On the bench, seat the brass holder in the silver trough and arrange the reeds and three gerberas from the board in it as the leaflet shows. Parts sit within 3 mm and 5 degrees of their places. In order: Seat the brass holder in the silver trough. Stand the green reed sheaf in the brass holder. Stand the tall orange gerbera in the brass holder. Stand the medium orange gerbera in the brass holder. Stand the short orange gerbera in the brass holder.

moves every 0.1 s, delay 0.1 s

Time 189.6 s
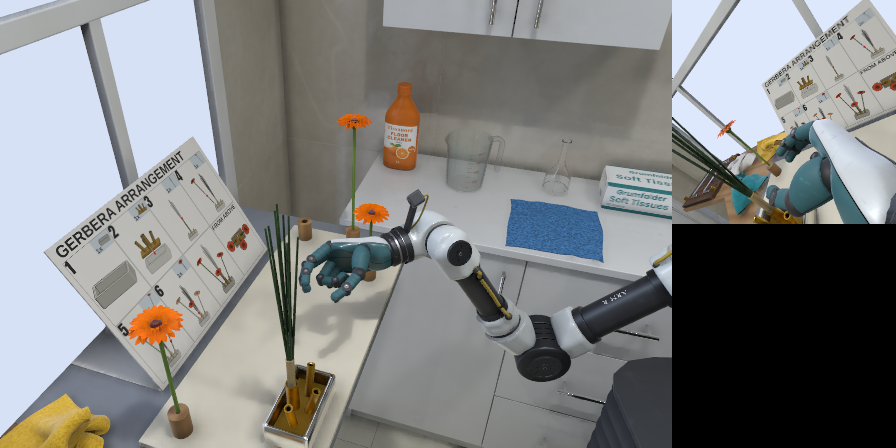C535 R493643417445520419417496556038t515520624i524573626m506574625r490541566l479539560e593696427

R526472551498523501500
R525475552498523501500
R524480553498523501500
R524484554499523501500
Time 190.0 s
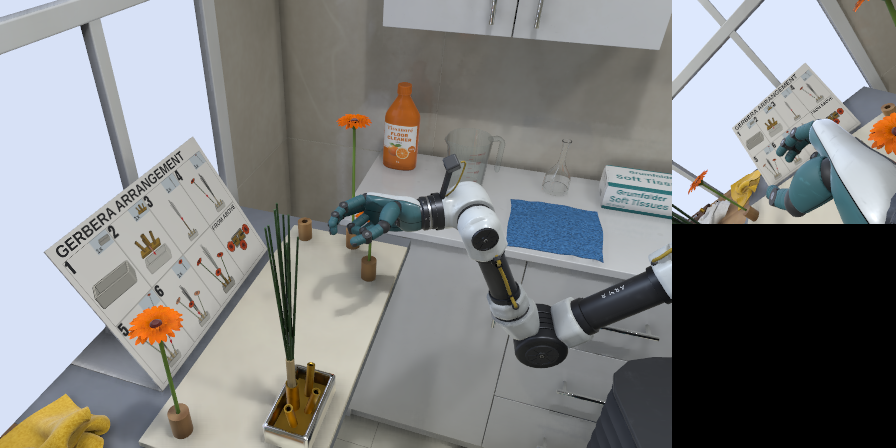C535 R503633439421517441439498580038t515520624i524573626m506574625r490541566l479539560e596695437

R523489556499524501500
R521497557498524501500
R520505557498525501500
R518513555499524501500
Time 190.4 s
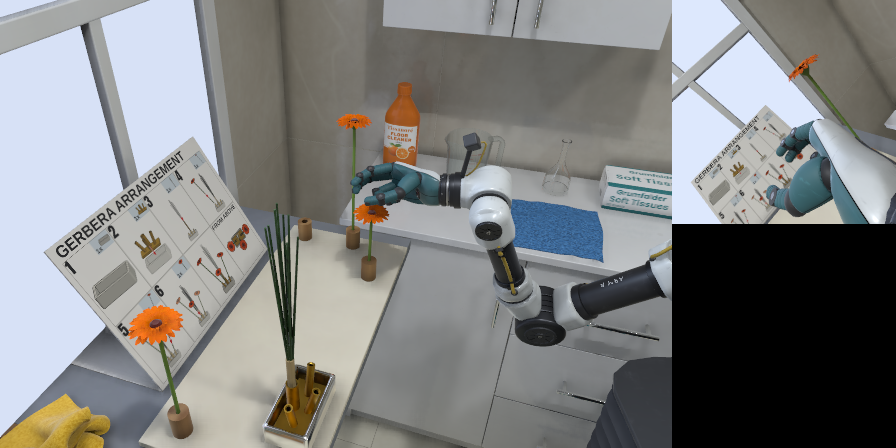C535 R512631467405515473473499596038t515520624i524573626m506574625r490541566l479539560e603695451

R516521552499523501500
R513529546499521501500
R511534539499519501500
R508534529499515501500
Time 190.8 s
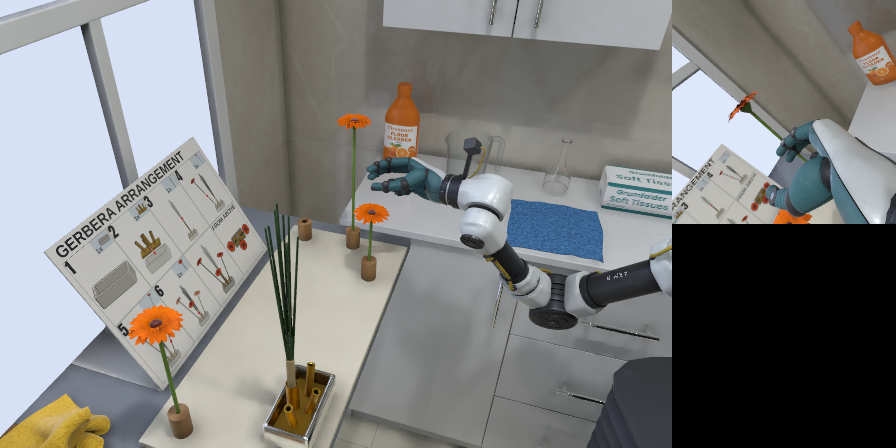C535 R518642488401513502502501600038t515520624i524573626m506574625r490541566l479539560e615698459

R506529520499512501500
R504523513499508500500
R503516507500505500500
R502508503500503500500
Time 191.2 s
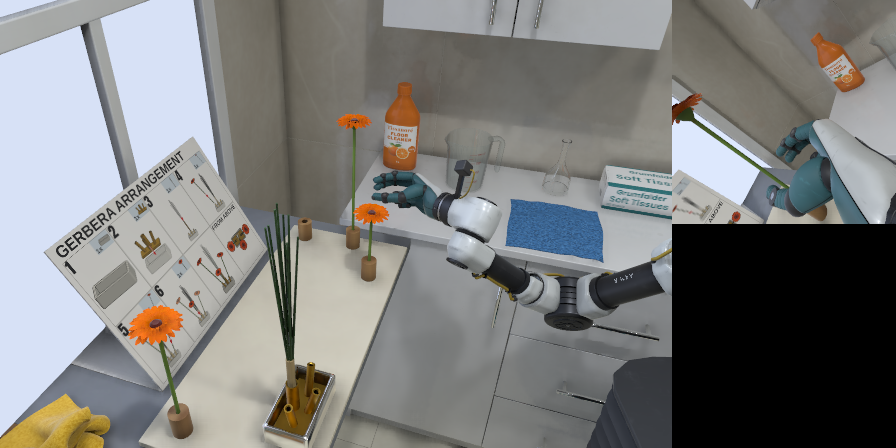C535 R520653495402513514515502599038t515520624i524573626m506574625r490541566l479539560e621701460

hold
hold
hold
hold
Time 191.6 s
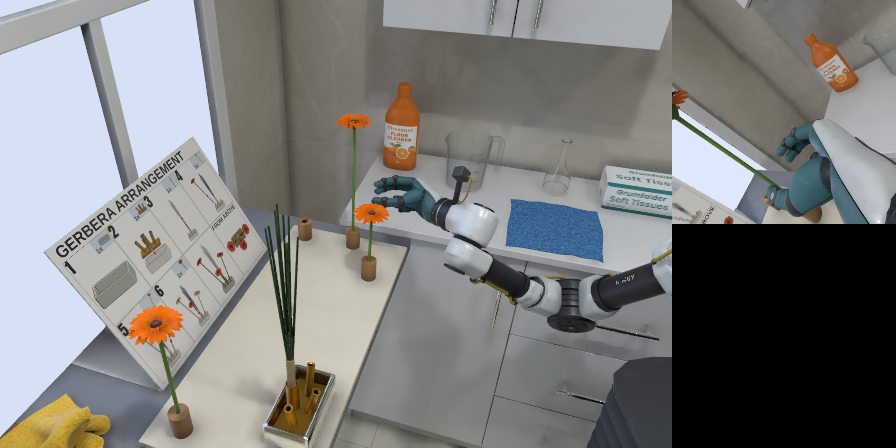C535 R520654495402513515516502599038t515520624i524573626m506574625r490541566l479539560e621701459

hold
R500498500
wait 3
R495499499t500505500i500494500m500495500
R488499499
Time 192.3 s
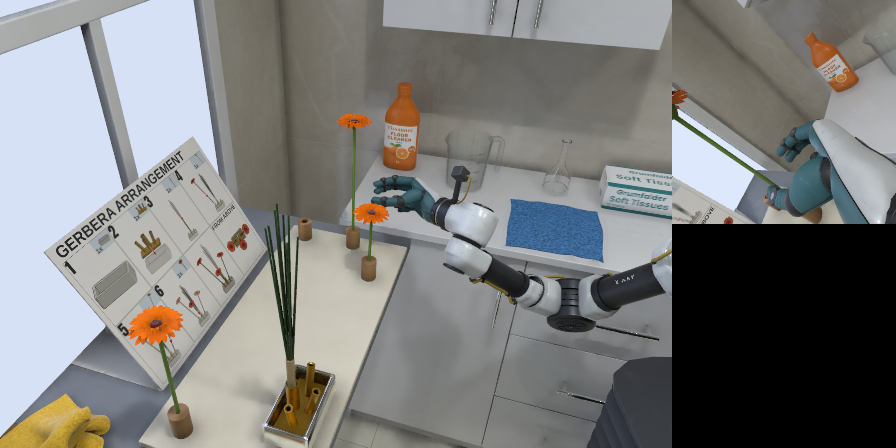C535 R519654495402513515516502599036t515521624i524572626m506573625r490541566l479539560e620701459

R482500500t500505500i500494500m500495500
R480500501t500504500i500496500m500495500
R482500502t500504500
R485500502t500503499i500497499m500498499
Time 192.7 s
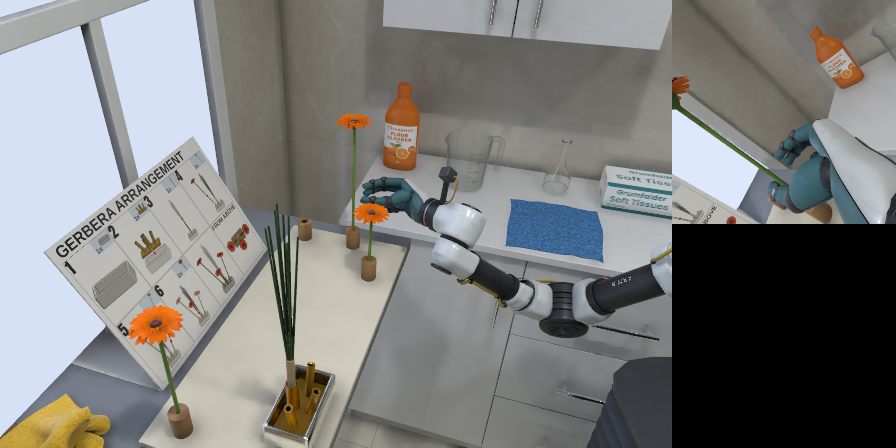C535 R511654496402513515516502599025t515526624i524566626m506567625r490541566l479539560e613700454

R490500501t500508498i500495499m500496499r500500498l500501498
R495499500t500502500i500498500m500498500r500499500l500501500
R498498499t500507499i499497499m500496499r500500498l501501498
Rt500497501i500503500m500502500r500500501l501500501
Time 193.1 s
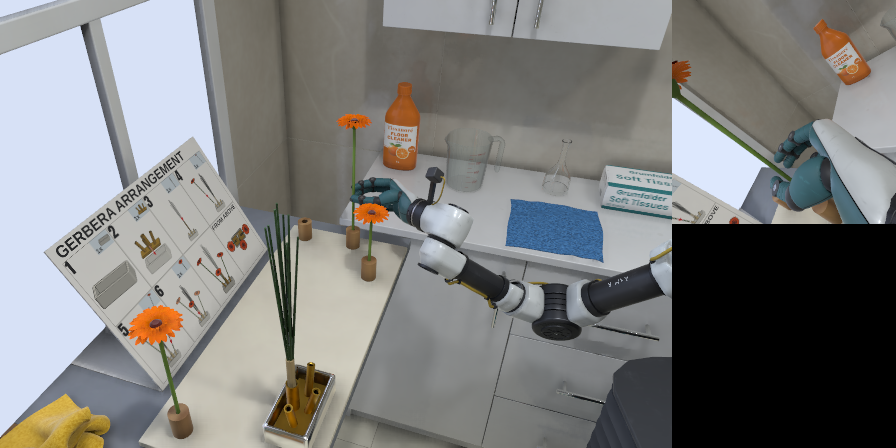C535 R507655497402513515516502599016t515531623i524562625m506563625r490540565l478539559e611700453

Rm500502501
hold
hold
Rt500504501i500497501m500495500
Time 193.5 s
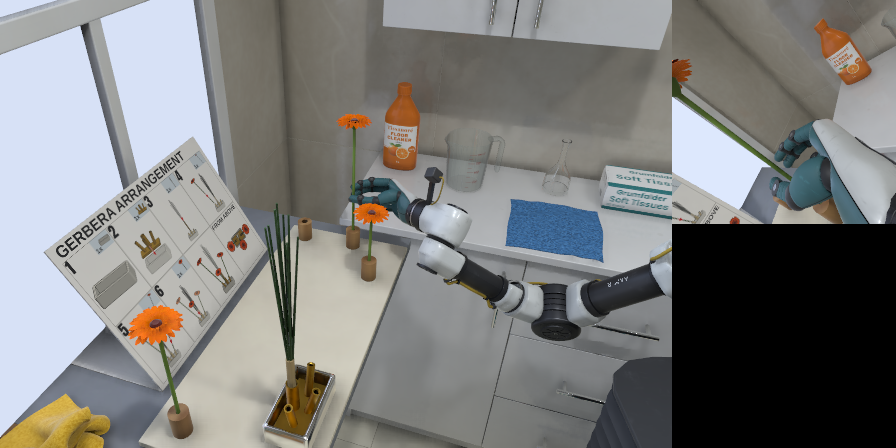C535 R507655497402513515516502599021t515529624i524565625m506565626r490540566l479539560e611700453

Rt500505500
R501497499t500505500i500496500m500494499
Rt500506500i500493500m500494500
Rm500495500
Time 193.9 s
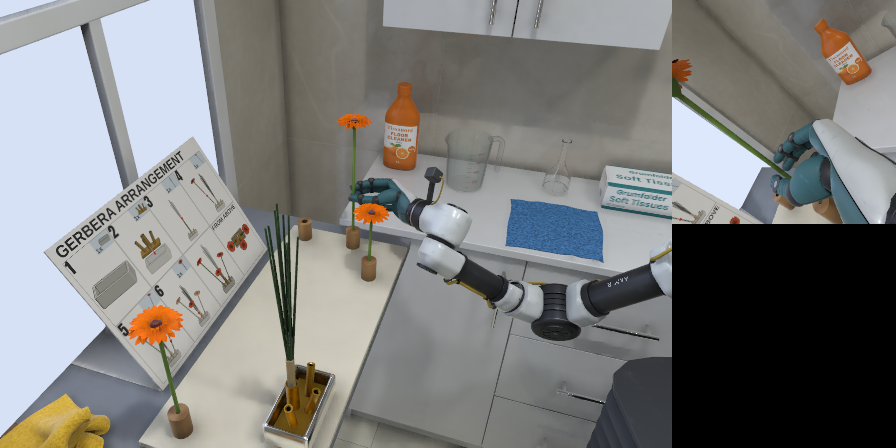C535 R507655497402513515516502599007t515536625i524559626m506557625r490540566l479539560e611700453

Rt500505500i500494500m500495500
Rt500505500i500493500m500494500
Rt500503499i500498499m500498499
Rt500508497i499497498m500497498r500500498l500500499
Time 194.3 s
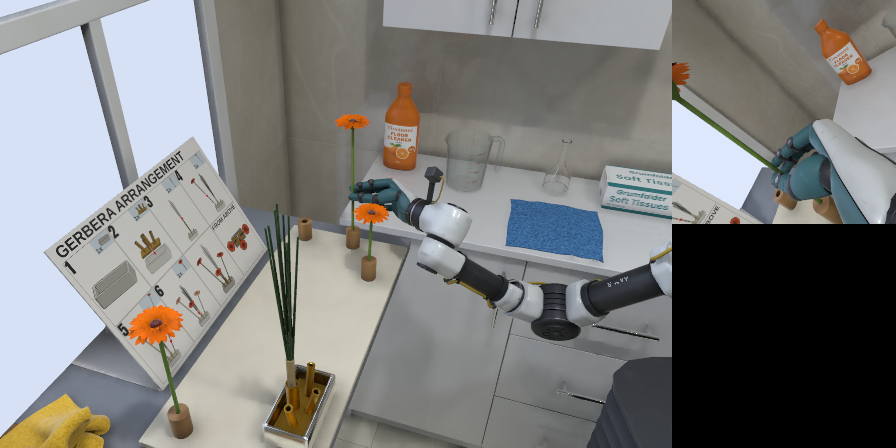C535 R507655497402513515516502599003t515536626i524554627m506554627r490540566l479539560e611700453

Rt501513495i498496497m500496496r500500497l500500497
hold
Ri499494498m499494497r500500497l501500497
Rr500500497l501500498
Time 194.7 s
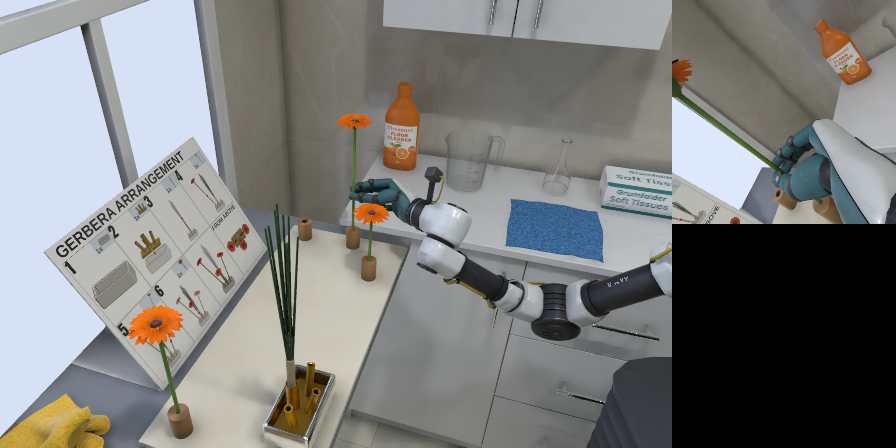C535 R507655497402513515516502599001t515539624i524555625m506555625r490540562l479539556e611700453

R501496499500499501500l501501498
R501494499r500500497l500500498
R502489499
R502483499r500500497l500500498
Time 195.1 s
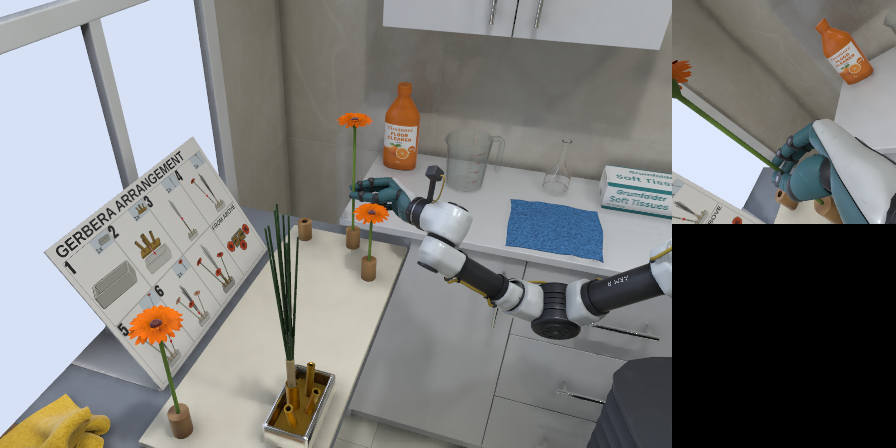C535 R507652497402512515515502599001t515539624i524555625m506555625r491540559l479540554e610699453

R501479499
R501476499
R501476499r499501498l500501499
R501479499
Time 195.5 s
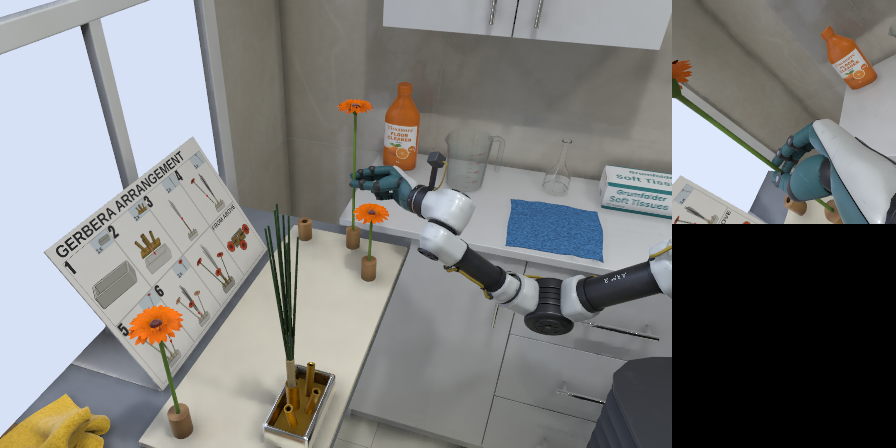C535 R507645497402512515515502599001t515539624i524555625m506555625r490540558l479540552e606696454

R501486499
Rr500502499l500501499
R501497499
hold
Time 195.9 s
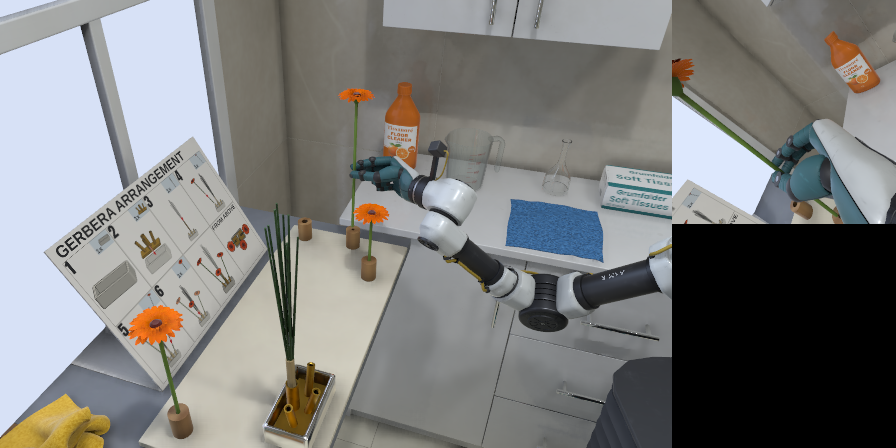C535 R507641497402512515515502599001t515539624i524555625m506555625r490542556l478542551e604694454

hold
R507495491502500499500
R513492482503501498500
R521489473505501498500
R526486469506500498500
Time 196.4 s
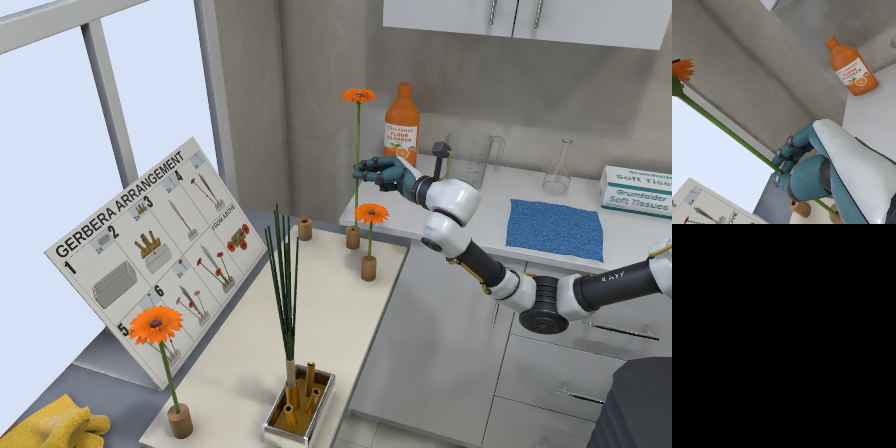C535 R512639491402514516516498599001t515539624i524555625m506555625r490543556l478542551e604696450

R532485465507500498500
R534485463507500498500
R534488464506499498500
R532490467506499498500
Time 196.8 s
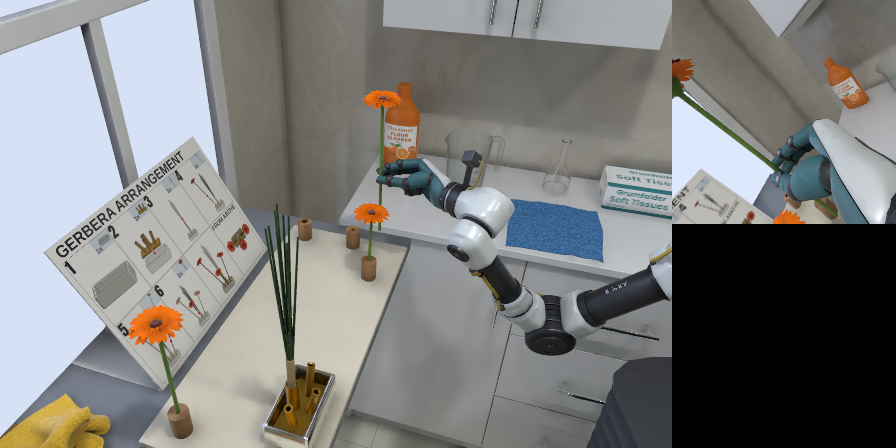C535 R524635479403515517516489598001t515539624i524555625m506555625r490543556l478542551e604702438

R527492472505499498500
R522494476504499499500
R517494482503499500500
R513496487503499500500
